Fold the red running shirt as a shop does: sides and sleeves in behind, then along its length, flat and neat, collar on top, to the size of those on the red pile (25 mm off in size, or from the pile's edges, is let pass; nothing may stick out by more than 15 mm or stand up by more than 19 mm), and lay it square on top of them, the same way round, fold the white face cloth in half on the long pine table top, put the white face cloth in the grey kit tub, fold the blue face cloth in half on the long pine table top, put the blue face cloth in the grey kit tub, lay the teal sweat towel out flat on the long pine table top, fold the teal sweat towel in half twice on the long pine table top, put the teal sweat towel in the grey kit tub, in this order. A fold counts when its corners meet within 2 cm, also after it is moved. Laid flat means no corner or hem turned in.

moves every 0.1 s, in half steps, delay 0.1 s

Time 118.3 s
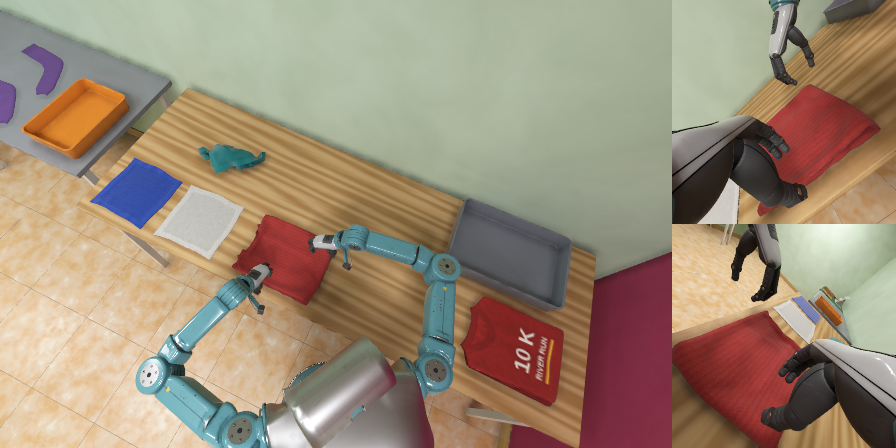C564 R512791362500600500406500535051t515514625i521580626m504580626e604743331 L461791332500600500462500408052t515486625i521420625m504419626e407758254

B476453539
B479458534
B481464529
B485472524
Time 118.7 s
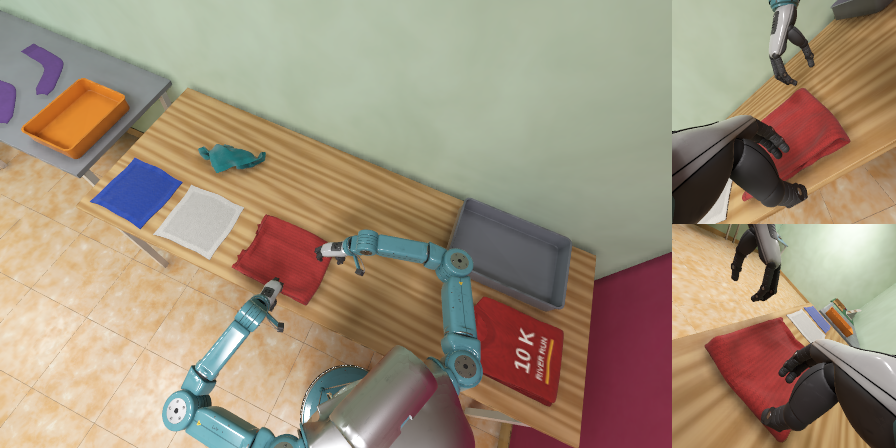C564 R520791354500600500402500522051t515514625i521580626m504580626e614743336 L473791318500600500475500403052t515486625i521420625m504419626e427758235

B489479518
B493486511
B496494505
hold
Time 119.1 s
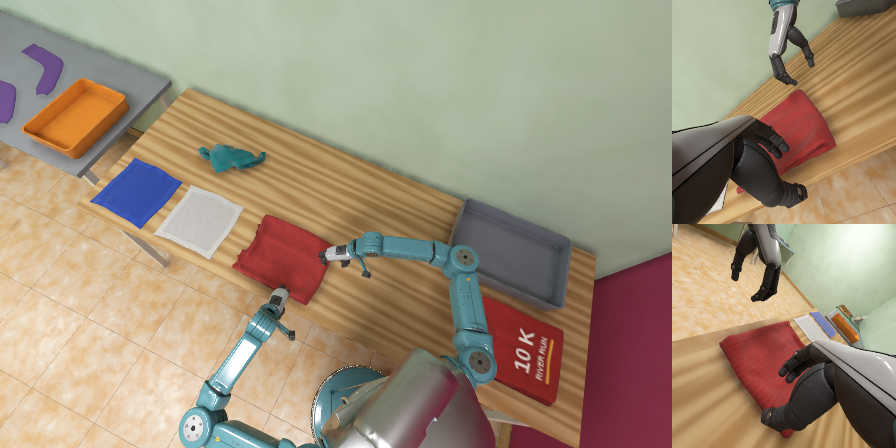C564 R523791352500600500401500516051t515514625i521580626m504580626e619743338 L479791312500600500480500402052t515486625i521420625m504419626e438758227

hold
hold
hold
hold
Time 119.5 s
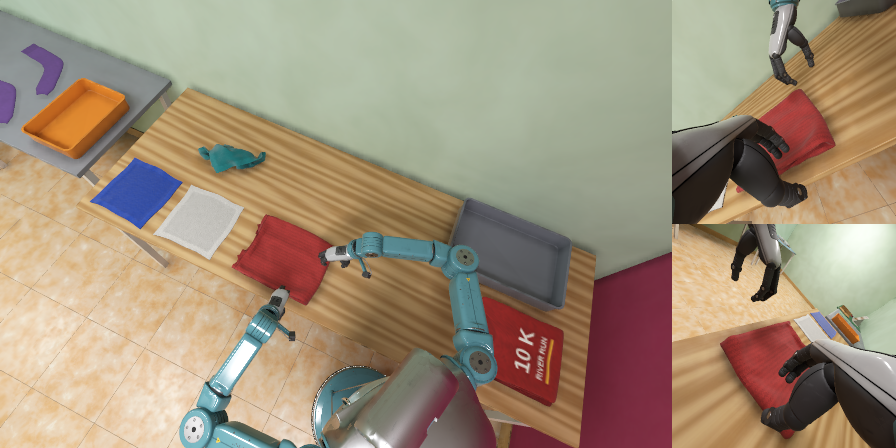C564 R523792351500600500401500516051t515514625i521580626m504580626e619743338 L479792312500600500480500402052t515486625i521420625m504419626e438758227

hold
hold
R499500503t501504500i500498500m500498500 L503500501500498500500t500497500i500502500m500502500
R500500504t501507500i500495500m500494500 L505500504500496500500t500493500i500505500m500506500
R501502509501500502500i500495500 L509502506502490499500i500505500
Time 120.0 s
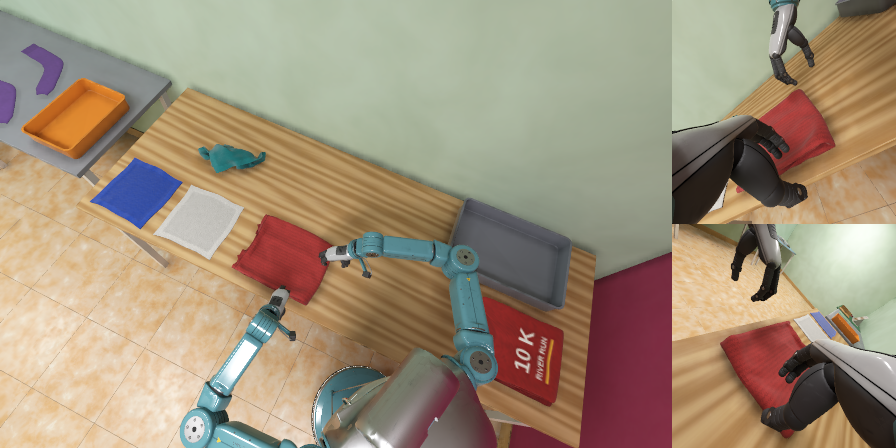C564 R524792352500600500401500516051t515514625i521580626m504580626e619743338 L479791312500600500481500402051t515486625i521420625m504419626e438758227

R499504514t500501500i500498500m500498500 L512502509503486501500i500505500m500506500
R498504520499502503500t500507499i500495499m500498499 L516504511503480501500t500497499m500502499
R497504523500502504500t500501500i500497500 L521506515503476501500t500490498i500507499m500504499
R499506526t500505499i500495499m500497499 L525508518503470501500t500499500i500502500m500501500
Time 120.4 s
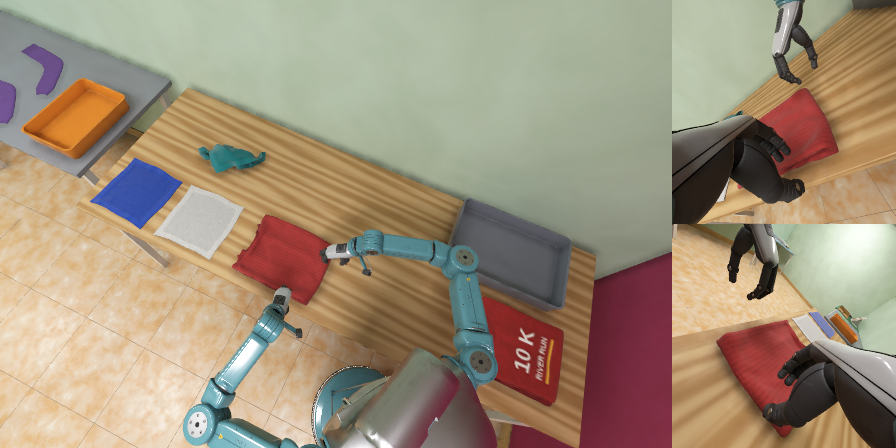C564 R523792354499600500401499516040t515520625i521575626m504575626e618744338 L481792313500600501488501401039t515480625i521426626m504426626e440760230

R499508529501500506500t500498500i501500500m500499500 L528508518505468501500t500502500i500499500
R498510527501500506500 L528510518505466501500t500505501i500498500
R499512526 L525512518505466501500i500499500
R498510524502502503500 L525512518505466501500
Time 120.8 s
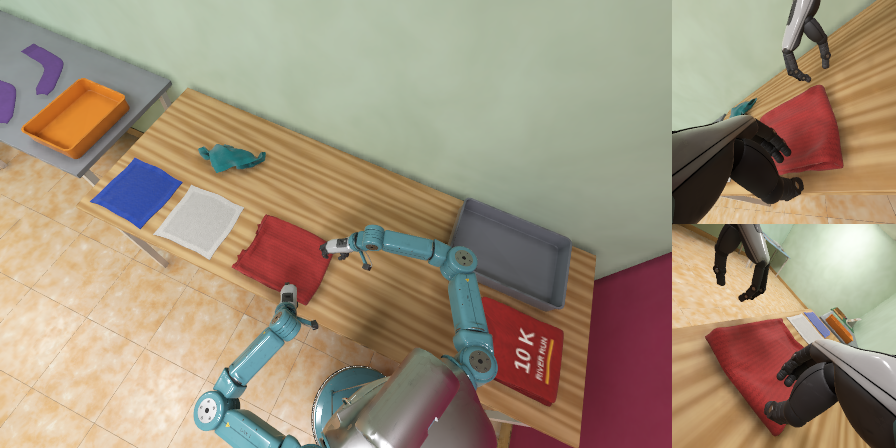C564 R523794360495600501402495517035t515522624i521572625m504573625e618746338 L487794318499600504514504401035t515478624i521428625m504428625e444763237

R497512523501502506500 L522512517505466501500
R496512521501500506500 L521512515505468501500
R495512519501500506500 L520512514505468501500
R497514518501502506500 L519514512505470504500
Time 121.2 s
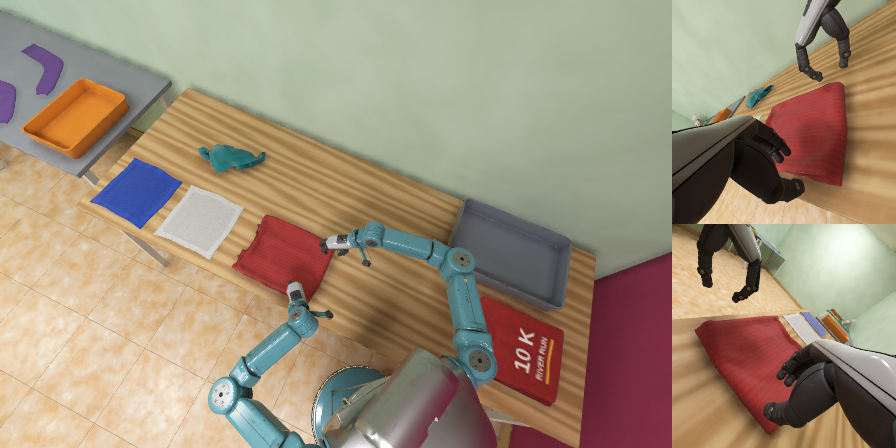C564 R522796364492600501402492518036t515521624i522572625m504573625e617748338 L491796321497600507535508407037t515479624i521428625m504427625e451768245

R499518517501502506500 L519516512505472504500
R499518517501500506500 L519518512505474504500e535510530
R498518515501500506500 L517520513505474504500
R497520514501500506500 L516520514505474504500
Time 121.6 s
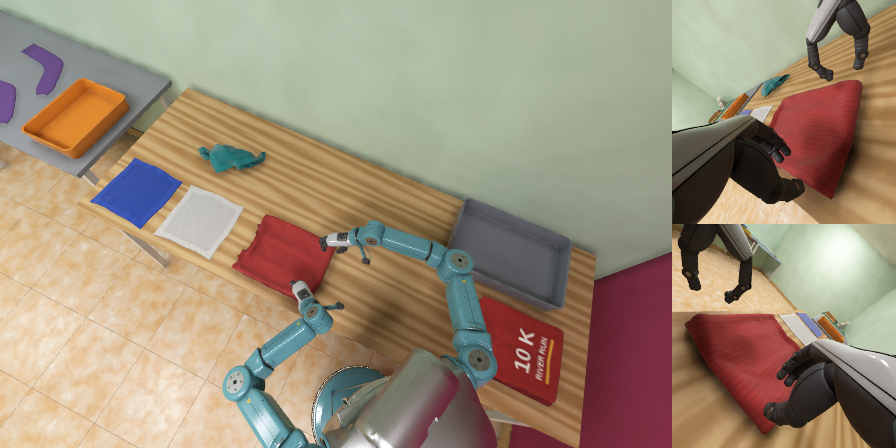C564 R522799369487599502402487518036t515521624i522572625m504573625e617751337 L495799324493599510556512418037t515479624i521428625m504427625e459771252

R497520514 L516520511505474504500
R496520509500500504500 L512518509505476504500
R498518508500500504500 L511518507504478502500
R497514507502500503500 L509516506503482501500
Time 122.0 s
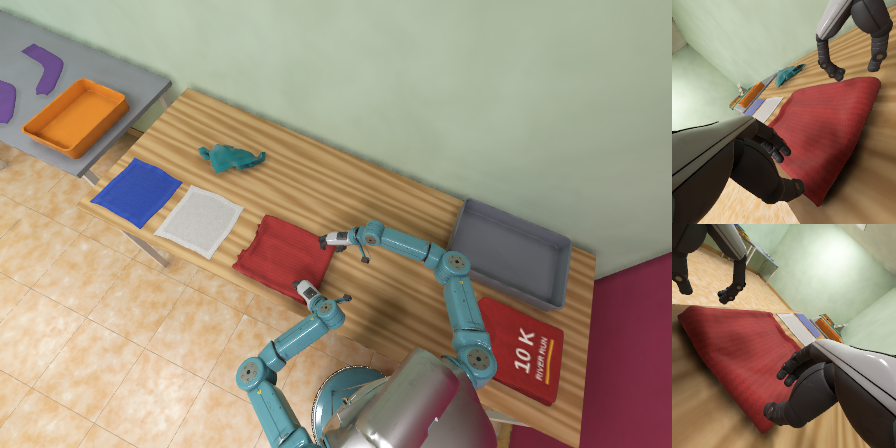C564 R521804371484599503403484518036t515521624i522572625m504573625e616754336 L498803327488599512570517430037t515479624i521428625m504427625e467774257

R499512505502502503500 L508512505501486502500
R499508503 L504508502501490502500
R499504503 L503506501
hold
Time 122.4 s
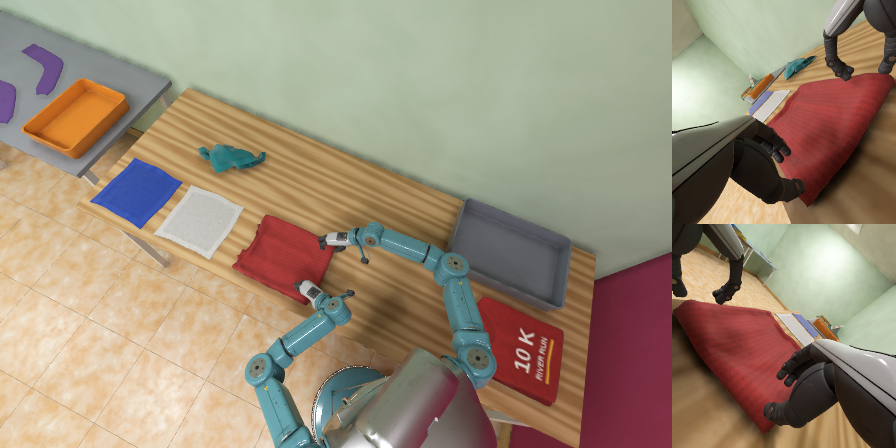C564 R520806372482598504404481518036t515521624i522572625m504573625e616756336 L500806328485598511577519439037t515479624i521428625m504427625e472776259

hold
hold
R502502499 L503502501
R504506500 L503504501
R509510499 L510510501
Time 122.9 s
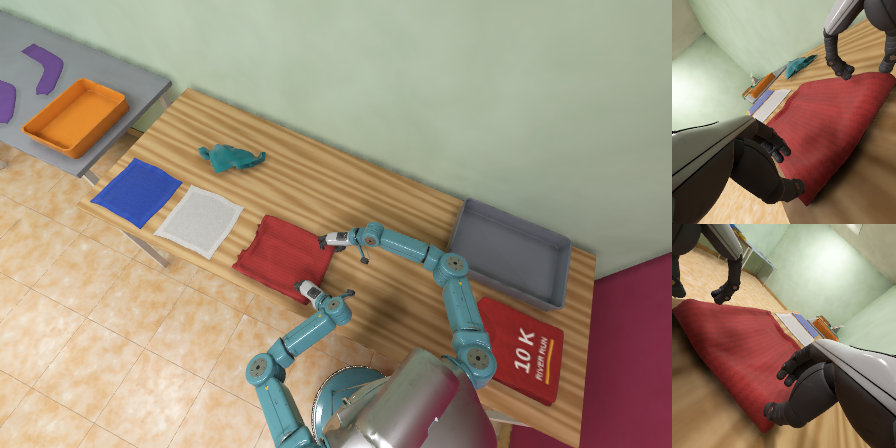C564 R520806373482598504404481518036t515521624i522572625m504573625e616756336 L500807328485598512577519439037t515479624i521428625m504427625e472776259

R512514500 L514514501
R513518499 L514518501
R511520498 L512520500
R506520499 L507520500
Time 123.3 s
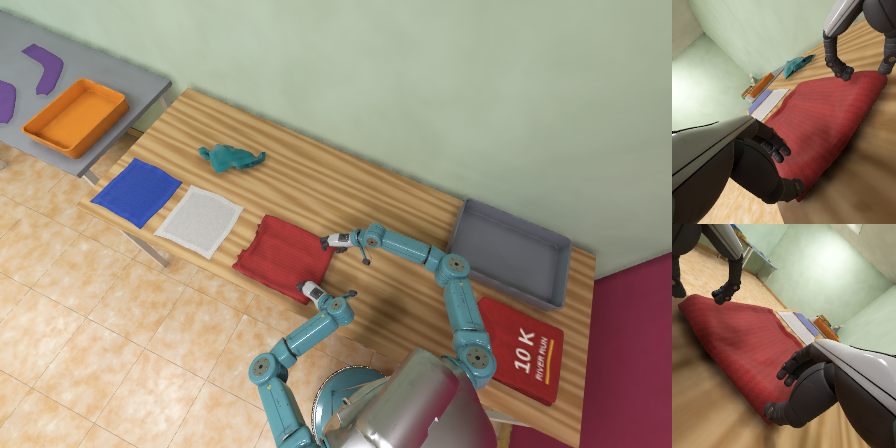C564 R522809373482598504404481518036t515521624i522572625m504573625e618758335 L502809328485598512577519439037t515479624i521428625m504427625e474777259

R503520501e499504498 L503518501e502502499
R501518502e497504499 L500520500e500502500
R500518500e496506498 L500520500
R499520498e496508498 L500520500
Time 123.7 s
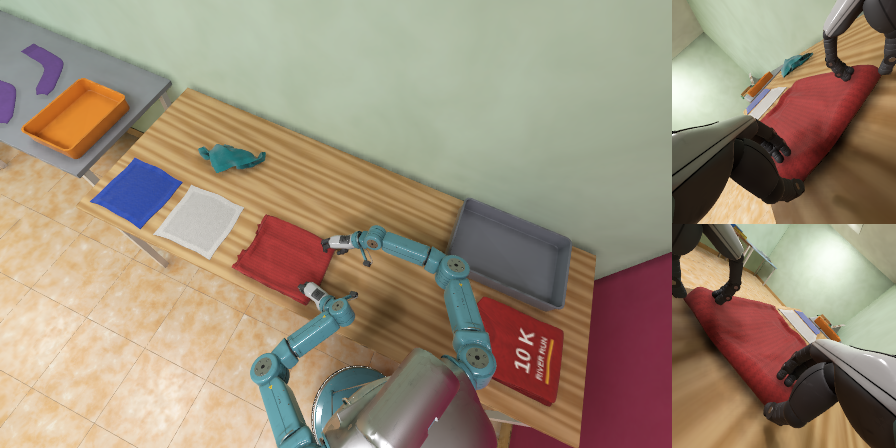C564 R523813373482598504404481518036t515521624i522572625m504573625e618759335 L503813328485598512577519439037t515479624i521428625m504427625e475778259

R500518500 L500518500
R500518500 L500516500
R500514500 L500514500
R500510500 L500510500
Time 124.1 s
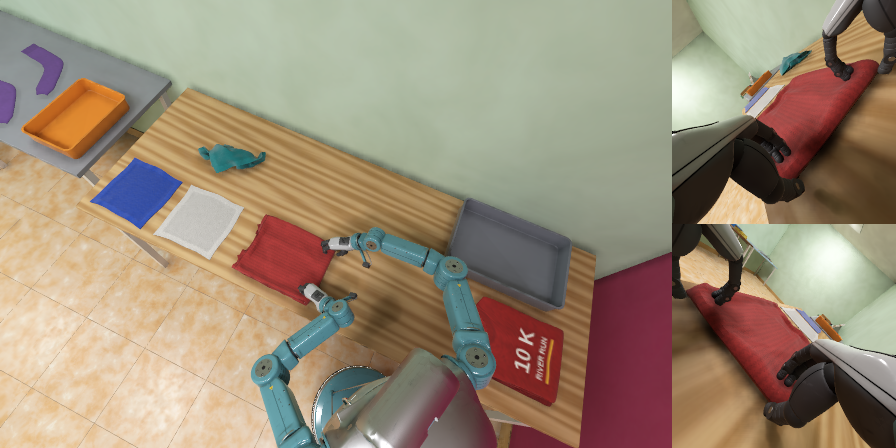C564 R523817372482598504404481518036t515521624i522572625m504573625e617761334 L503817328485598512577519439037t515479624i521428625m504427625e475780258

R500506500 L500506500
hold
hold
hold
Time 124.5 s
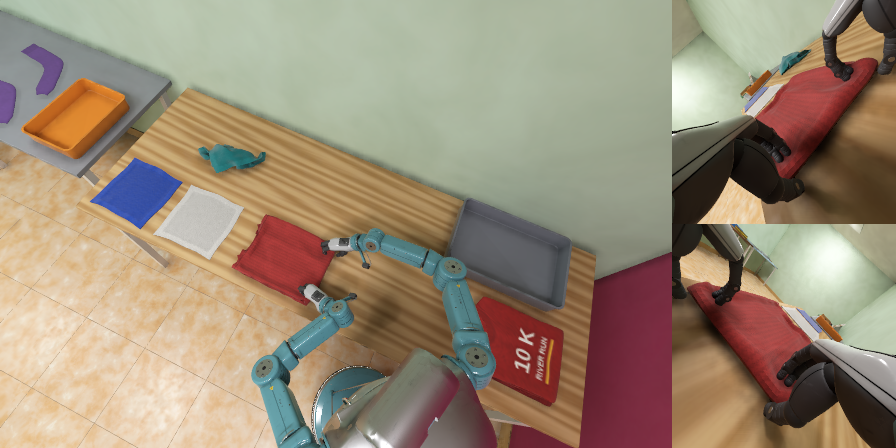C564 R523819372482598504404481518036t515521624i522572625m504573625e617761334 L503819328485598512577519439037t515479624i521428625m504427625e475780258

Lt500499500m500501500
Rt500505500i500495500m500496500 Lt500494500i500505500m500505500
hold
Ri500495500m500496500 Lt500495500i500505500m500505500
Rt500504500i500495500m500496500 Lt500495500i500505500m500505500
Rt500504500i500495500m500496500 Lt500496500i500505500m500506500
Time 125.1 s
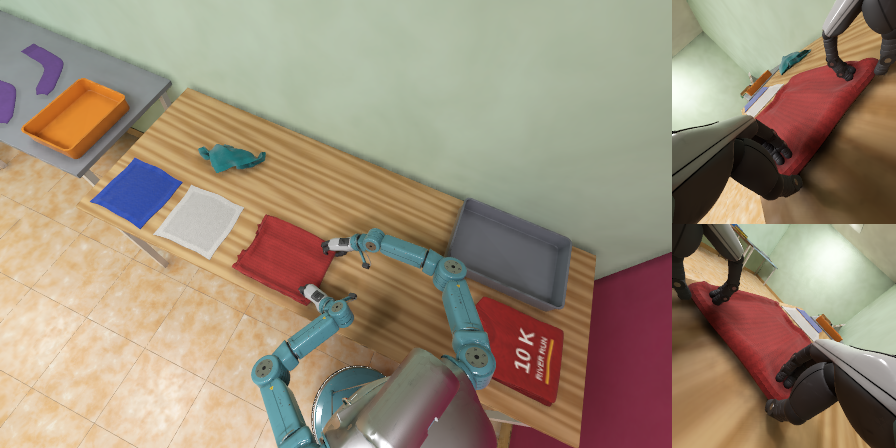C564 R523819372482598504404481518027t516526624i522567625m504569625e617761334 L503819328485598512577519439026t515473624i521433625m504432626e475780258

Rt500504500i500495500m500496500 Lt500496500i500505500m500506500
Rt499504500i500495500m500495500 Lt500496500i500505500m500506500
Rt499504500i500494500m500495500 Lt500495500i500506500m500506499
Rt500504500i500494500m500495500 Lt500495500i500506500m500507499
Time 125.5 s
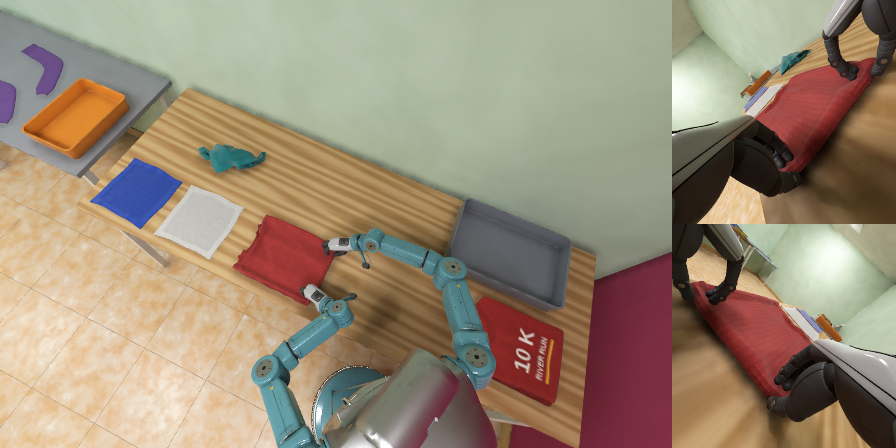C564 R523819372482598504404481518017t515530624i522562626m504564625e617761334 L503819328485598512577519439016t516469625i521438626m504438626e475780258

Rt500505500i499494500m500495500 L500502500t500494499i500507499m500507499
Rt500505500i499493500m500495500 Lt499494499i500507499m500506499
Rt500505500i500493500m500494500 Lt499494499i500507499m500507499
Rt500506500i500492499m500494500 Lm500507499
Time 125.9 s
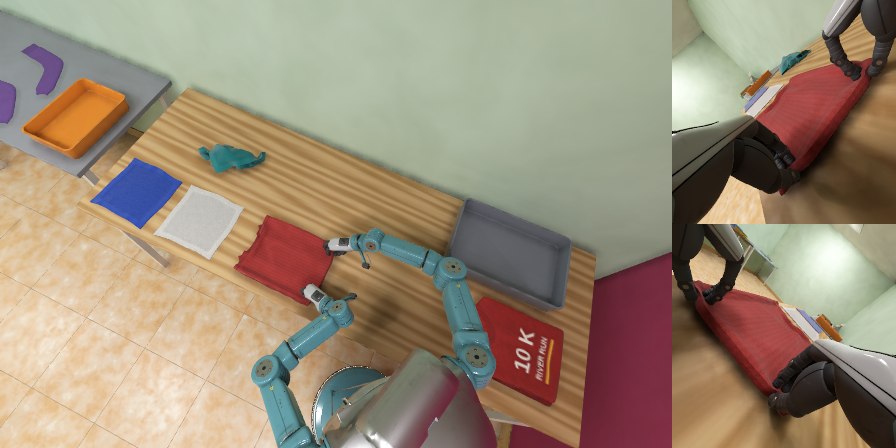C564 R523819372481598504404481518008t515534625i521556627m504559626e617761334 L503819328485598512577519439007t516466625i521444626m504443626e475780258

Rt500507499i500491497m500493499 Lt500499499i500507499m500507499
Rt500508499m500492499 Li500507499m500502499
Rt500504499i500497499m500492499 Li500507498
R501504502m500492498 Lt500490498i499505498m501505498
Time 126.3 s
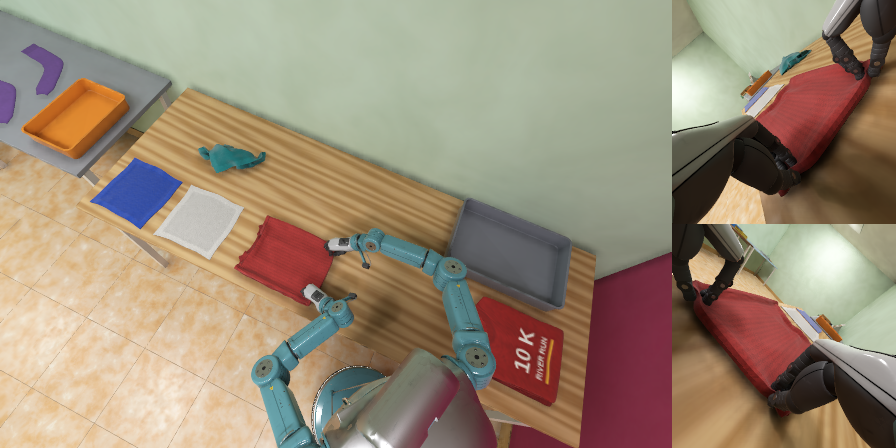C564 R523818372481598504404481518003t515534626i522550625m504555627e617761334 L503818328485598512577519439006t516468625i522448626m504446627e475780258

R501504502t500515496i499493498m500495497 Lt501479493i498511495m501509496
Rt502526491i498486494m501492495 Lt503470488i497517491m501512494
Rt503535485i497480490m501489493 Lt503470487i498519491m501512494
Rt503535484i497478489
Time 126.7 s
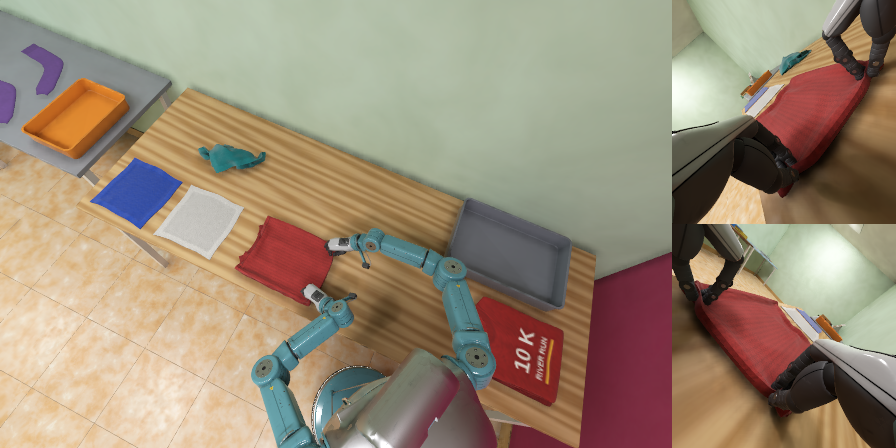C564 R523818372481598504404481518001t515535626i521550626m504553627e617761334 L503818328485598512577519439002t515465624i522449626m504447626e475780258

hold
R499504503
L498504501i499520490
Lt504471487
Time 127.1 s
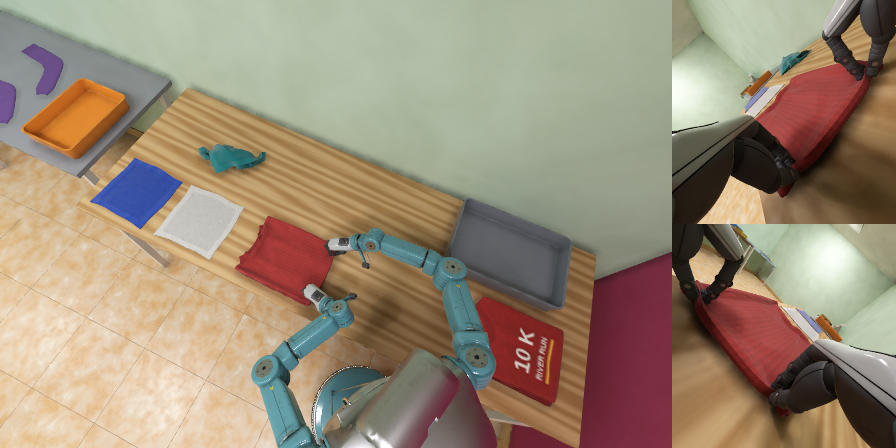C564 R523818372481598504404481518000t515536626i522550626m504552626e617761334 L503818328485598512577519439001t515464624i520449626m505447626e475780258

L497504499
R498504501
Li498519491
L498504501
R498502501
hold
R498504501 L497504499
R498504501
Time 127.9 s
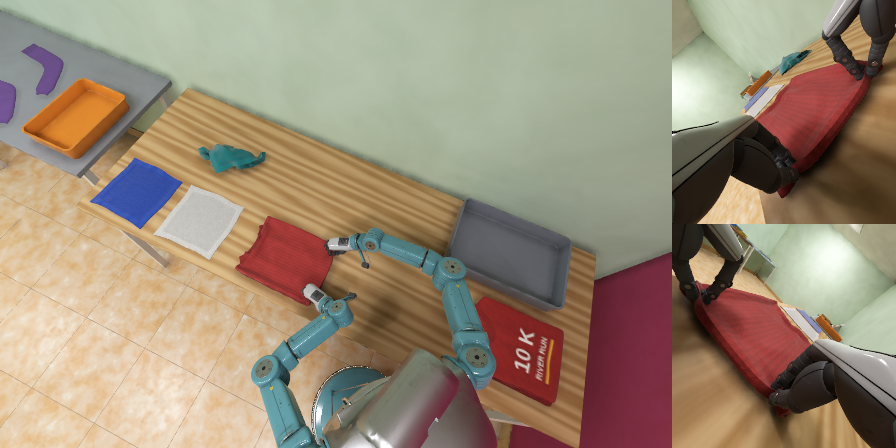C564 R523818373481598504404481518000t515536626i522550626m504552626e616761334 L503818328485598512577519439001t515464624i521449626m505448626e475780258

L496504500
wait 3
R498504501
hold
hold
R498500501 L497502499
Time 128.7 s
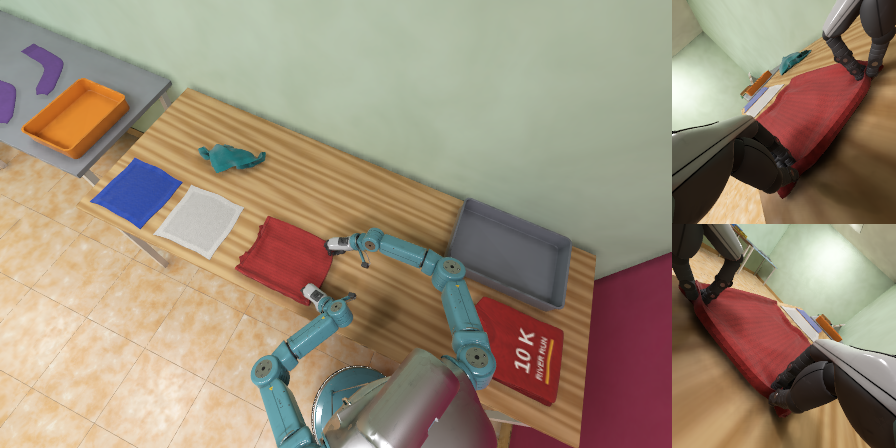C564 R523818373482598504404481518000t515536626i522550626m504552626e616761334 L503818328486598512577519439001t515464624i521449626m505448626e475780258

R498496501 L497498499
R498490501498500497500 L497490502496500498500
R498482501499500494500 L497482502495500496500
R496476500499500494500 L497474502497500495500
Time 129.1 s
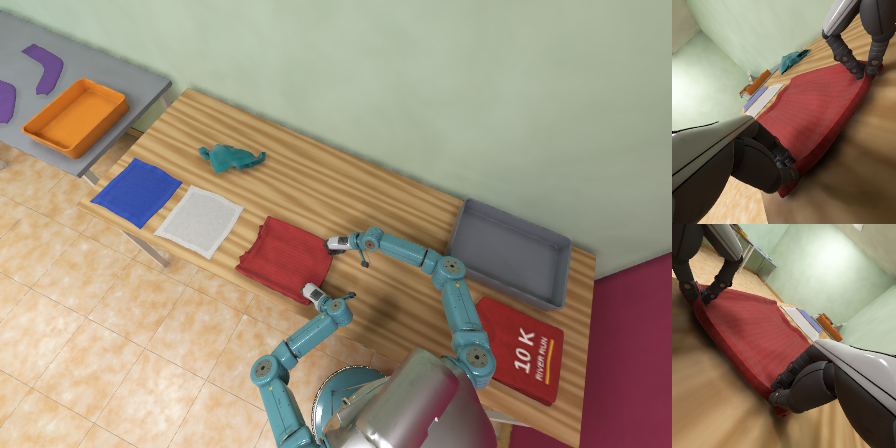C564 R522817373482598503403482519000t515536626i522550626m504552626e615761334 L502817328486598511577518439001t515464624i521449626m505448626e475780258

R496470500498500492500 L496470500496500493500
R496468500499502491500 L496470500494502494500
R497468502499502491500 L498470501494502494500
R498468501499502491500 L498468501494502494500
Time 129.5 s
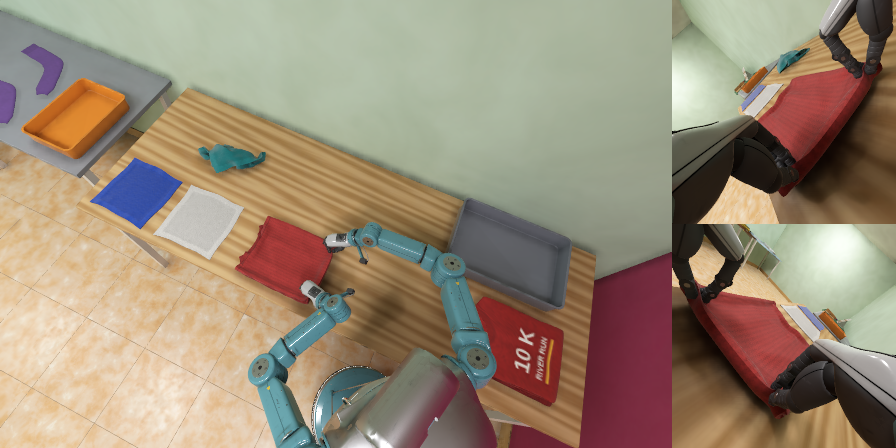C564 R522811373489599503403488520000t515536626i522550626m504551626e614757336 L502811329491599507577512437001t515464624i521449626m505448626e473777259

R498468501498502492500 L498468501493502492500e492480510
R498468501498500492500 L497468502493502492500
R497470502497500490500 L497468502496502493500e490474511
R497470502499502491500 L498472501496502493500e487472510
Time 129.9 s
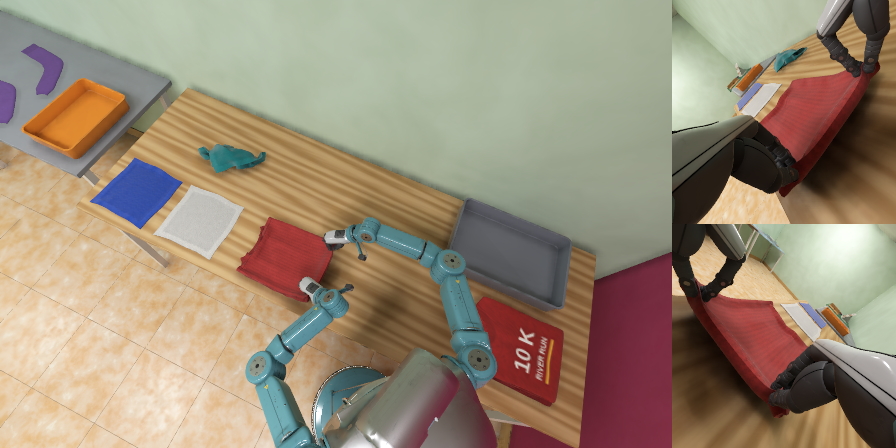C564 R522804373495600501402495520000t515536626i522550626m504551626e612752337 L502804329496600503577505436001t515464624i521449626m505448626e472774261

R497476499500502493500 L498474501494500494500e487474510
R498482501499500494500 L498482501495500496500e491478508
R498488501 L498488501e491482505
Le494488501
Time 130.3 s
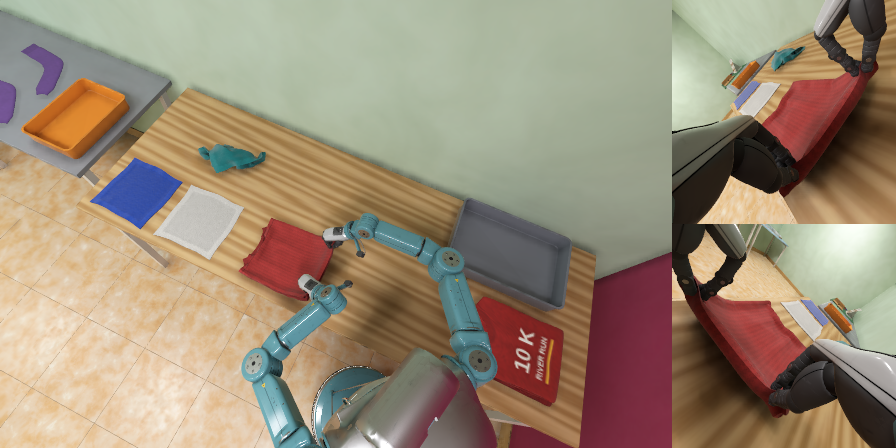C564 R521800373499600500402499521000t515536626i522550626m504551626e609748338 L501800329500600500577500436000t515464624i521449626m505448626e470769263

L500498500
hold
hold
hold
hold
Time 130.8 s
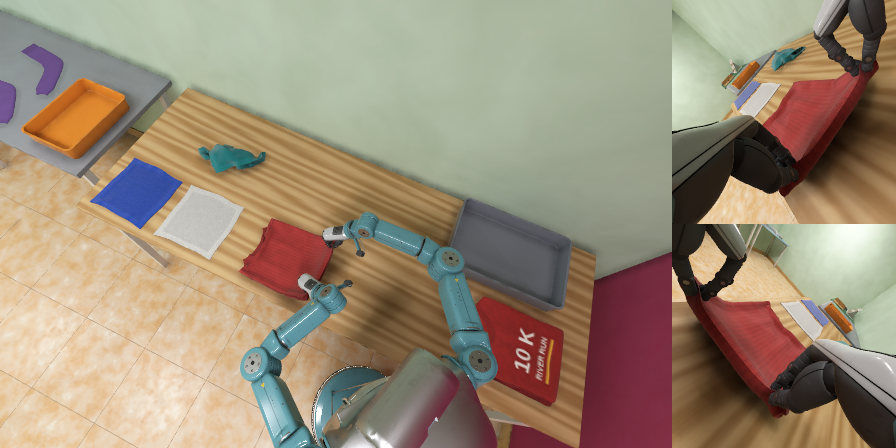C564 R521799373500600500402500521000t515536626i522550626m504551626e609748338 L501799329500600500577500436000t515464624i521449626m505448626e469767263

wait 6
R500496500 L500498500
R500488500e500496496 L499490498e509504495
R500476500e498494492 L501476497e515500491
R502466499e494488487 L502466496e521490488
R502458499502500499500e492480484 L502458499e521478488
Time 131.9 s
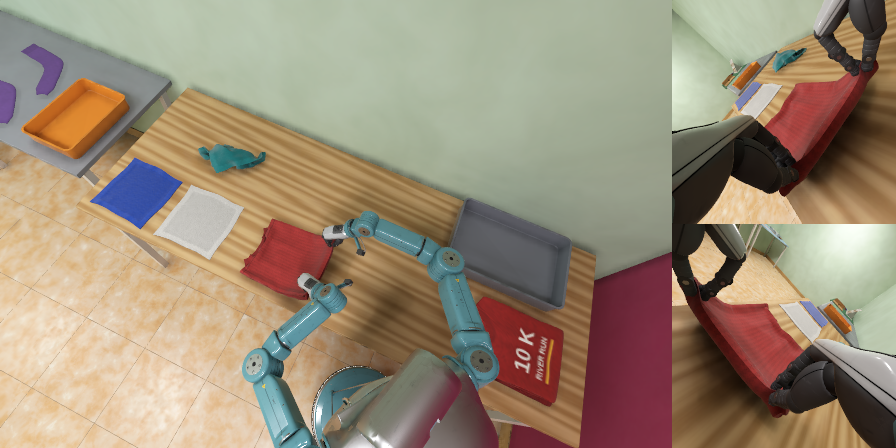C564 R521795373500600500402500521000t515536626i522550626m504551626e608747337 L501795329500600500577500436000t515464624i521449626m505448626e471767262

R500450500e492472484 L500450500e521470488
R500448500e491468485 L500450500e519468489
R501450502e492466486 L500452500e517466490
R500456500e492466486 L500456500e515466491
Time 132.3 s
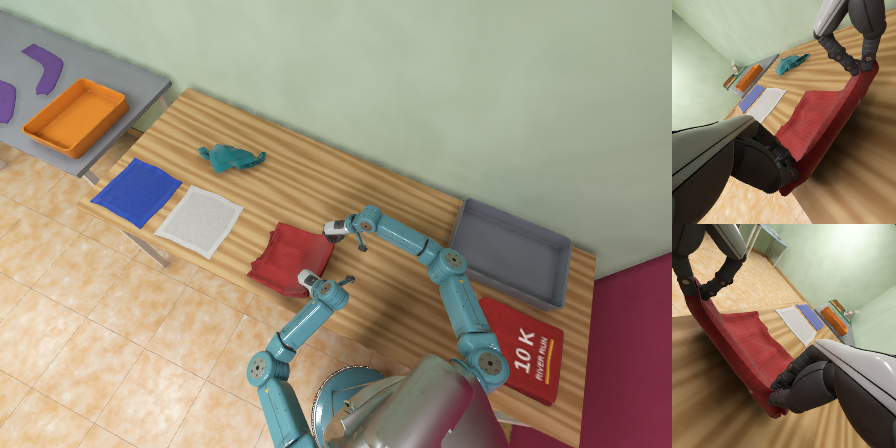C564 R521785373500600501402500521000t515536626i522550626m504551626e606741334 L501785329500600500577500436000t515464624i521449626m505448626e475761260

R500462500e492468486 L500460500e513466490
R500462500e492466486 L500464500e513466490
R500460500e492464486 L500460500e513466490
R500460500e493464488 L500460500e513466490
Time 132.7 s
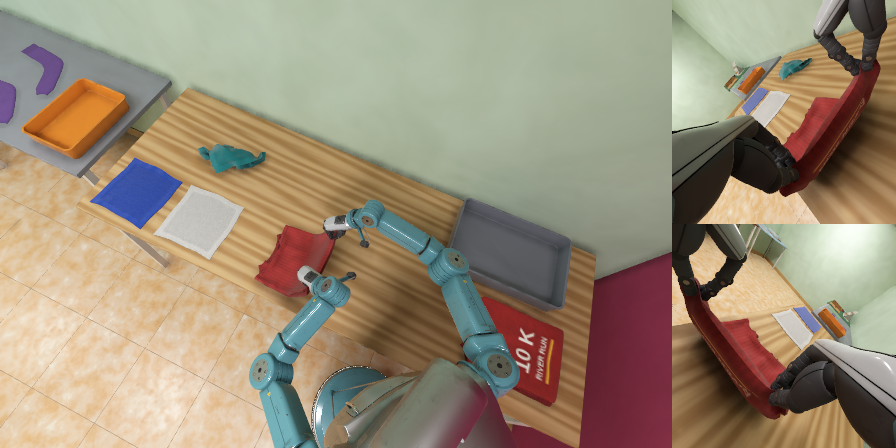C564 R521776373500600500402500521000t515536626i522550626m504551626e604734331 L501777329500600500577500436000t515464624i521449626m505448626e478754258

R500462500e493464488 L500460500e511466491
R500460500e491464489 L500460500e512464493
R499460503e491464489 L500460500e511464491
R498462501e491464489 L502462499e511466491
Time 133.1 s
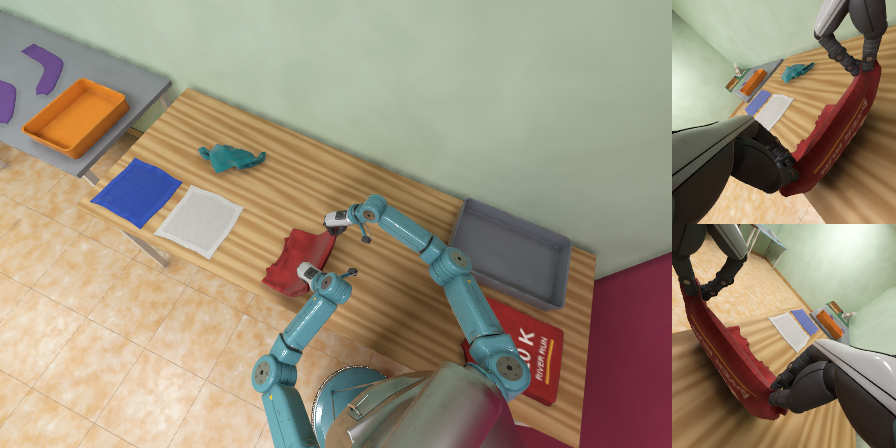C564 R521769373500600500402500521000t515536626i522550626m504551626e603727328 L501769329500600500577500436000t515464624i521449626m505448626e481747257

R500464500e493466488 L500464500e511468491
R501462502e494464490 L500462500e512466493
R500462500e492464491 L500462500e512466493
R500462500e491464489 L500462500e512468493
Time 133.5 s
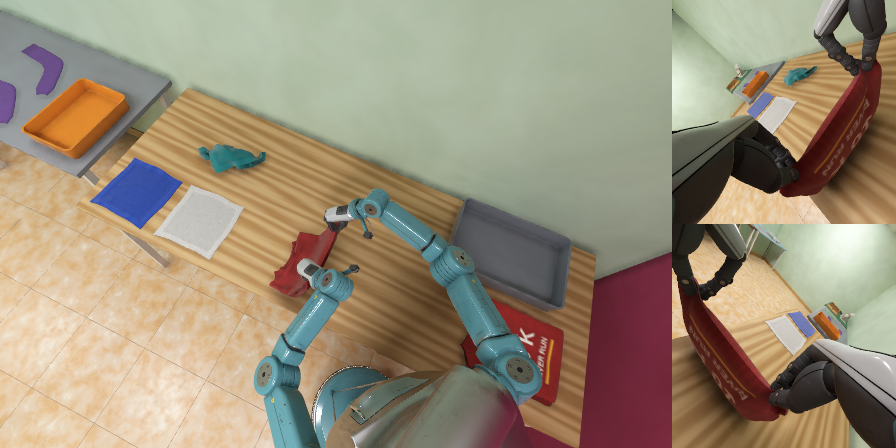C564 R521760373500600500402500521000t515536626i522550626m504551626e601719326 L501760329500600500577500436000t515464624i521449626m505448626e483739255

R500462500e491464489 L500462500e514468492
R500460500e491462489 L500460500e515466493
R500460500e489462490 L500460500e515466493
R500464500e488464488 L499464498e516470492
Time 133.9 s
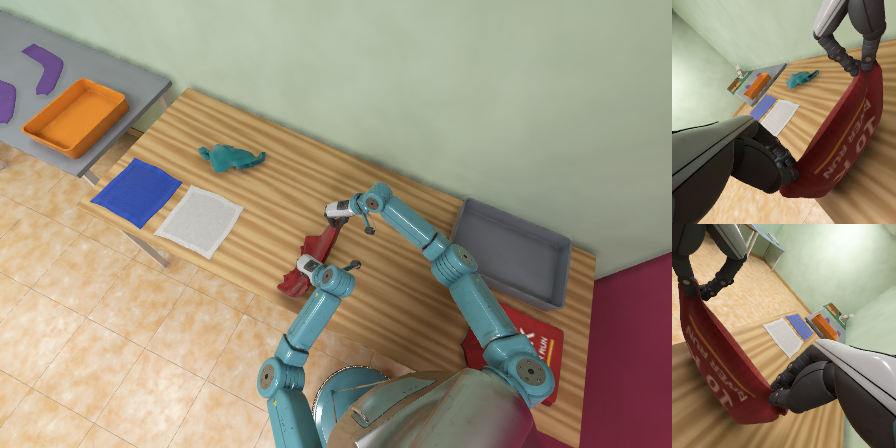C564 R521753373500600500402500521000t515536626i522550626m504551626e599711324 L501753329500600500577500436000t515464624i521449626m505448626e486732254

R500470500e488466488 L500470500e517472490
R498480501e489476490 L500480500e518482491
Re491490494 Le517498494
hold
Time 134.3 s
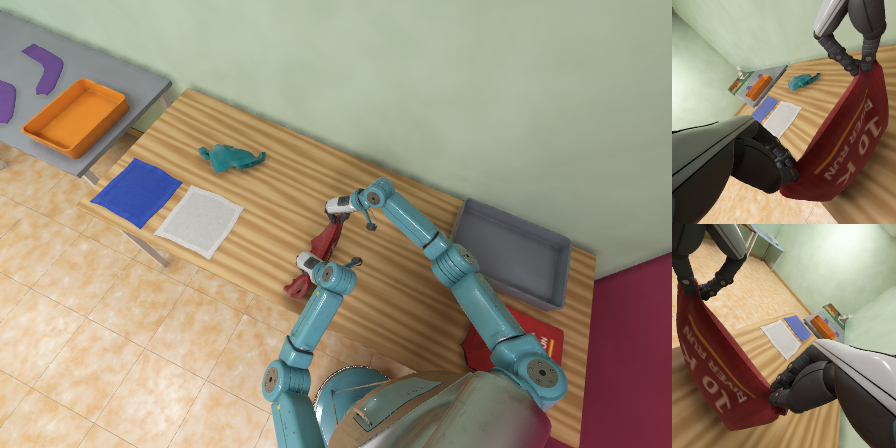C564 R521746373500600500402500521000t515536626i522550626m504551626e596704322 L501747329500600500577500436000t515464624i521449626m505448626e490727252

hold
hold
hold
hold
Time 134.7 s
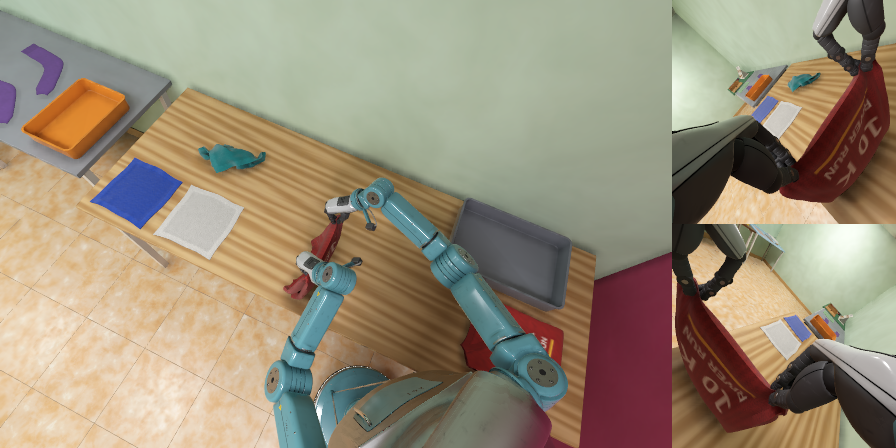C564 R521747373500600500402500521000t515536626i522550626m504551626e596704321 L501747329500600500577500436000t515464624i521449626m505448626e491727252

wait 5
R502498499500498500500 L500498500499496498500
R502496499498494501500 L500496500499494498500e496490505
R502494499 L499492498e489488505
R502490496 L498490497500500500500e486488504
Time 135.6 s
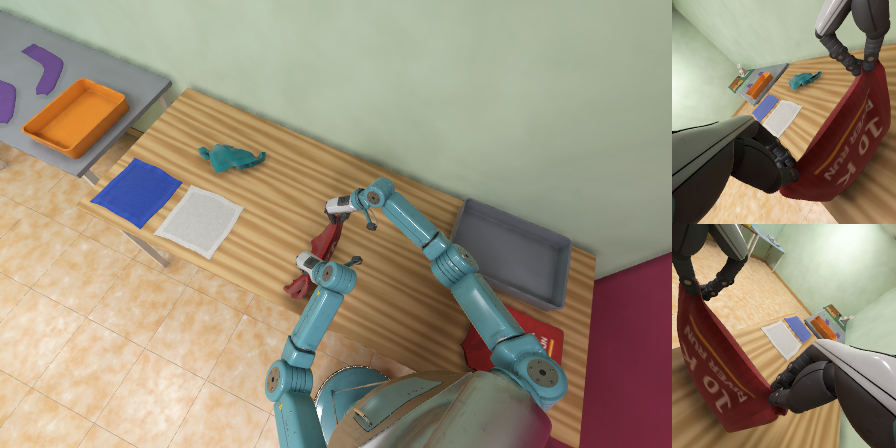C564 R521746373500600500402500519000t515536626i522550626m504551626e596704321 L501746329501600500578499437000t515464624i521449626m505448626e491726253

R504486495500502500500 L501488497500502500500
R506484494500504500500 L499482498500504500500
R506482494500506500500 L498480497500504500500
R506478491500506500500 L497478495500506500500
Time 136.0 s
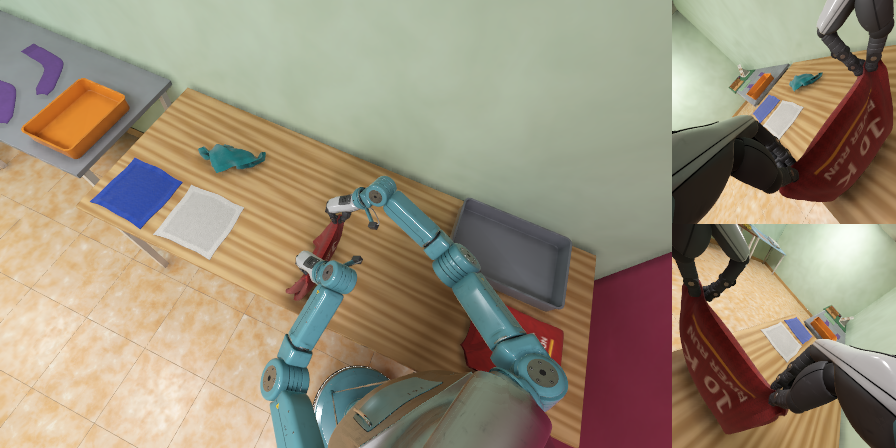C564 R522744372499600500402500520000t515536626i522550626m504551626e597704322 L501744329500600500577500437000t515464624i521449626m505448626e489725253

R507476489500506500500 L496476493500508500500e484488500
R506474487499508498500 L493472492500510500500e477484500
R508472486499510498500 L491472494500510500500e474482499
R507472481500512500500 L490474492500512500500e471484499
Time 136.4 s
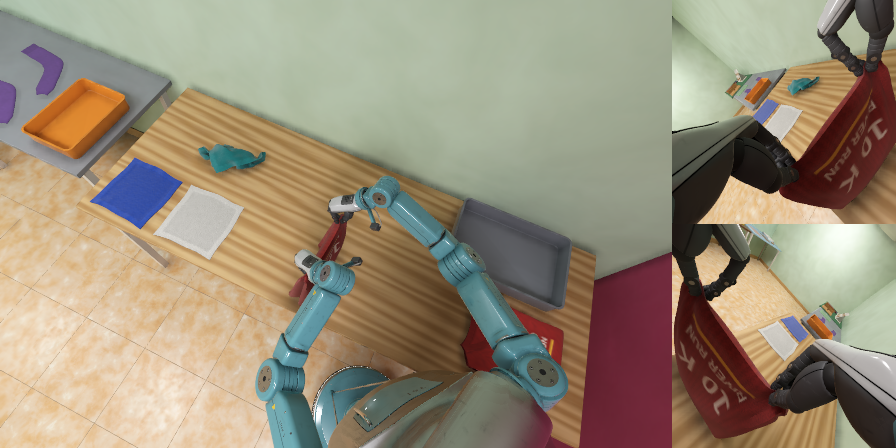C564 R523739370500600500403500525000t515536626i522550626m504551626e601705323 L500739327500600500574500432000t515464624i521449626m505448626e486722253

R511476479500514500500 L490476492500514500500e470484497
R512480477500516500500 L488478491500516500500m500511494e468484494
R511482475500518500500 L486482492499518498500e468486489
R508488471500518500500 L483486492499518498500e466486486
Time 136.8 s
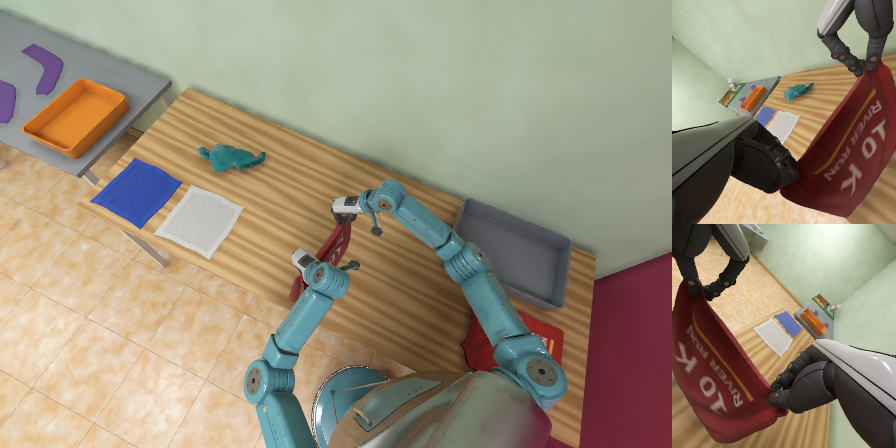C564 R525734366500600500406500534000t515536626i522550626m504551625e607706323 L498734326500600500567500426000t515464624i521449626m506448626e479719252

R507490470500520500500 L480490491500520500500e459484483
R504492465500522500500 L475492489500522500500e452482478
R502494461500526500500 L469492488500526500500e454486474
R497492457500528500500 L466492490500528500500e461492470
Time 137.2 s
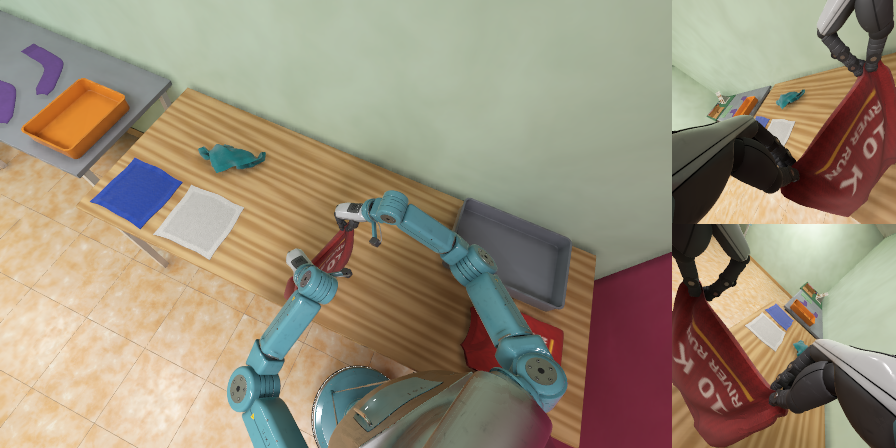C564 R527732361499600500411499546000t515536626i522550626m504551626e611709323 L495732324500600500557500418000t516464624i521449626m507449625e471716249

R495494454499528498500 L464494491500528500500
R496496451497528499500 L466496490499528498500
R496498451498528501500 L466498490499528498500
R493496450500528500500 L468498489500528500500
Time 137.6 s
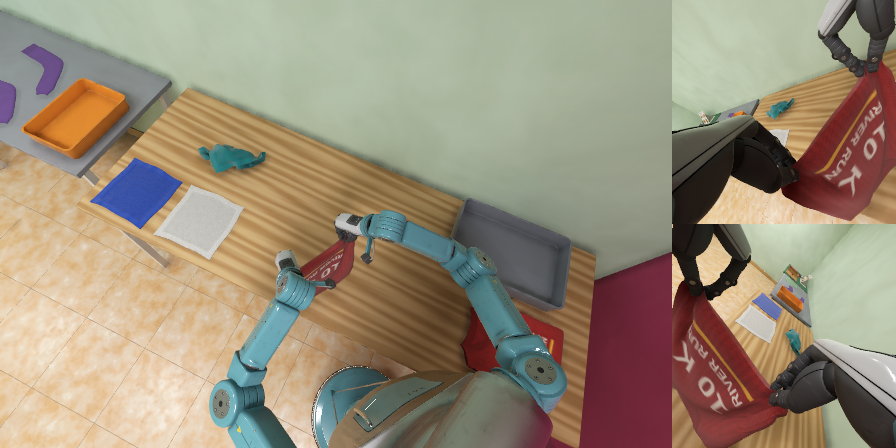C564 R526730350500600500424500565000t515536625i522550626m504551626e611711322 L487730322500600500537500407000t516464624i521449626m507449625e463715242

R492498449499528498500 L469500488500528500500
R491500447499528498500 L470500490500528500500
R491500447500526500500 L470500490500526500500
R488500446500526500500 L472498489500526500500e487504478
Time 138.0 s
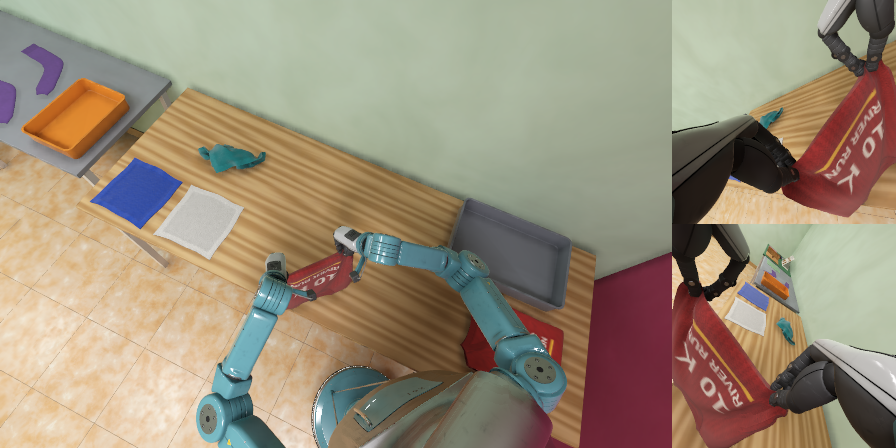C564 R525730339500600500439500579000t514536625i522550626m504551626e606713320 L480730320500600499517499401000t516464624i521449626m507449625e458714236

R487500444499526498500 L474500488500528500500
R486500443499528498500 L476500487500528500500
R486500443499526498500e456496489 L476500487500526500500
R486498443500524500500e462476500 L480500486500524500500
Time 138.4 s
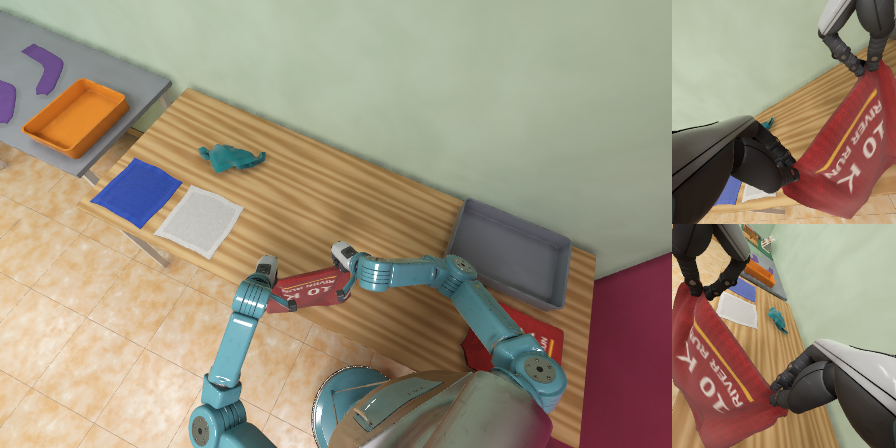C564 R523730329500600500453500588000t514536625i522550625m504551626e598715317 L475730317500600500500500400000t516464624i521449626m507449625e455714232

R487498444500524500500t505534485e469440514 L483500487500524500500
R489500448499524498500e471416522 L486498488500524500500
R490500450499524498500e467412515 L487500487500524500500
R492500451497524499500e463422504 L490500487500522500500
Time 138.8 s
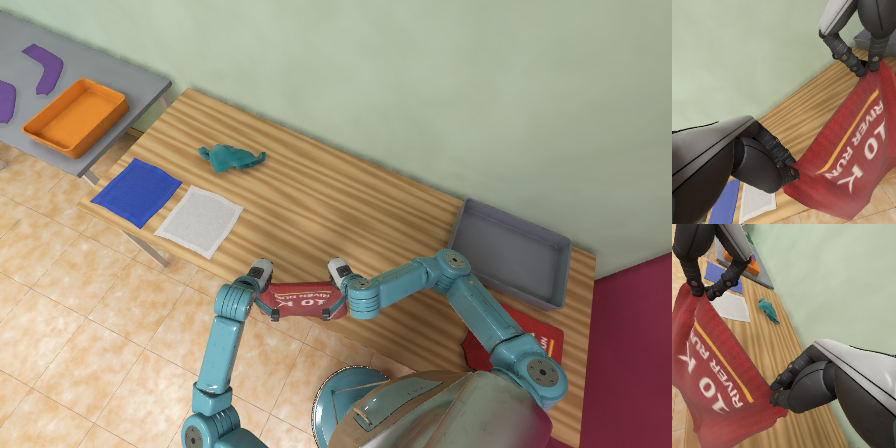C564 R520730316500600500472500596000t514536625i522550626m504551626e591705319 L471730314500600500479500402000t516464624i521449626m507449625e452714228

R490498452498522501500e463428497 L491498489500522500500
R491500454500520500500e460442489 L493500488500520500500
R492500460500518500500e463454485 L495500489500518500500
R494500464499518498500e467462485 L498500489500516500500
